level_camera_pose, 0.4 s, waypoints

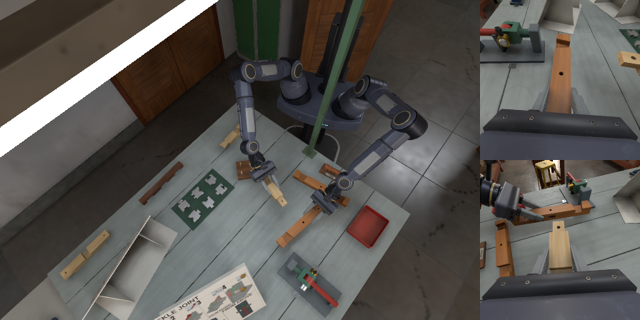R 57 1110 414, 43 63 -65, -83 0 -55, 40. L 218 1166 298, -60 63 -49, -64 0 77, 40. Base. Camera 1251, -7 89 45, 100 8 0
R514778353543563435417500445040 L554791325440563451436500577040 B500500500

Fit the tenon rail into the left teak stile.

R515797338545563437419499442000 L543799317438563453440500580000
